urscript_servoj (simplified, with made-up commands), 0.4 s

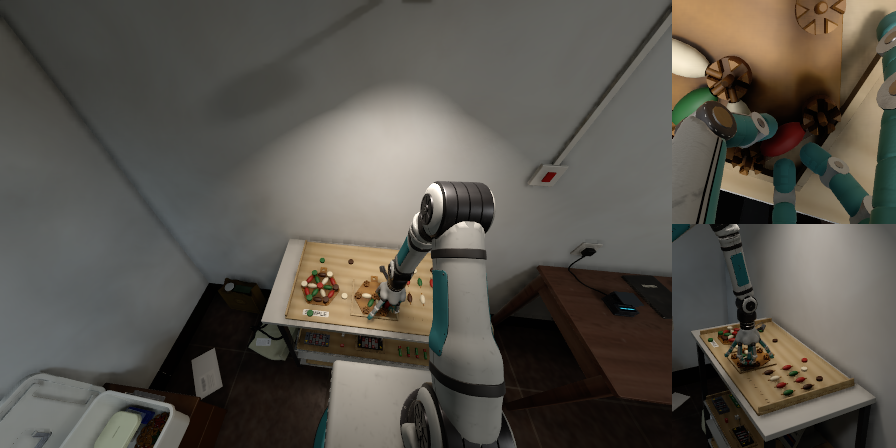R joints -3 47 121 0 12 123, 473 20 47, 0 0 -100, -51 -86 0, 27, tips 0 -22 146, 95 -31 142, 12 17 146, -12 17 146, -99 -32 140. Torso joints 785. Base. Camera 24 196 954, 70 7 -71, 10 -99 0
servoj([-0.0466, 0.8175, 2.1039, 0.0056, 0.2158, 2.1429])
rq_move(212)
set_thumb([0.000, -0.022, 0.146])
set_index([0.095, -0.031, 0.142])
set_middle([0.012, 0.017, 0.146])
set_ring([-0.012, 0.017, 0.146])
set_little([-0.099, -0.032, 0.140])
set_torso([0.785])
set_base([0.000, 0.000, 0.0000])

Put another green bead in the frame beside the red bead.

servoj([0.0345, 0.7705, 2.0491, 0.0004, 0.3189, 1.9553])
rq_move(178)
set_thumb([0.000, -0.032, 0.147])
set_index([0.112, -0.036, 0.130])
set_middle([0.019, 0.025, 0.146])
set_ring([-0.018, 0.025, 0.146])
set_little([-0.111, -0.036, 0.131])
